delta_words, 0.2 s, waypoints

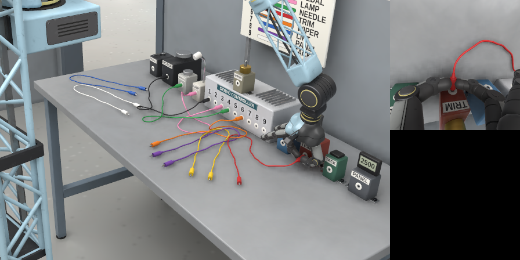R 365 837 1487, 0 95 31, -66 -23 72, 5, tips 0 -19 157, 30 126 156, 0 10 160, -30 126 155. Camera 866, 2 45 89, 100 -4 0

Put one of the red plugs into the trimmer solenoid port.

R left 4 up 2 tipaway 0 close 5t500510496i500500500m500485491r500499500
